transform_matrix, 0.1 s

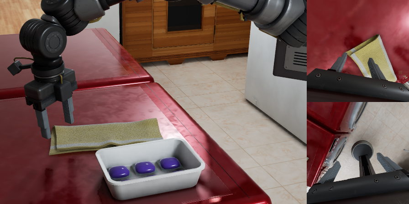R 386 24 1257, 0 0 -100, 0 -100 0, 110. L 498 680 1043, -1 -11 -99, -14 -98 11, 63. Camera -110 1457 1523, 39 -83 -40, -90 -44 1
right matrix: 1.000 0.001 0.000 0.386 0.001 -1.000 0.000 0.024 0.000 0.000 -1.000 1.257; gripper: 0.110
left matrix: 0.990 -0.139 -0.015 0.498 -0.140 -0.984 -0.107 0.680 0.001 0.108 -0.994 1.043; gripper: 0.063

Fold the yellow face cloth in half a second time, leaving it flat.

right matrix: 1.000 0.001 0.000 0.386 0.001 -1.000 0.000 0.025 0.000 0.000 -1.000 1.257
left matrix: 0.904 -0.426 -0.039 0.500 -0.428 -0.900 -0.090 0.671 0.003 0.098 -0.995 1.047; gripper: 0.066
